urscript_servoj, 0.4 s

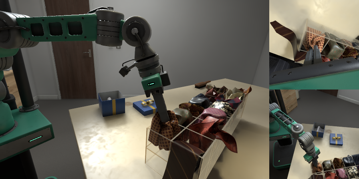R joints -34 33 13 50 0 64 0, 631 379 1089, 29 19 -94, -55 84 0, 2. Torso joints 532. Camera 829 21 1321, -63 69 -34, 73 68 1
servoj([-0.5871, 0.5729, 0.2265, 0.8708, 0.0054, 1.1183, -0.0005])
rq_move(250)
set_torso([0.532])

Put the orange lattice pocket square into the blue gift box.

servoj([-0.5914, 0.5703, 0.1234, 0.7693, 0.0074, 1.2892, -0.0024])
rq_move(253)
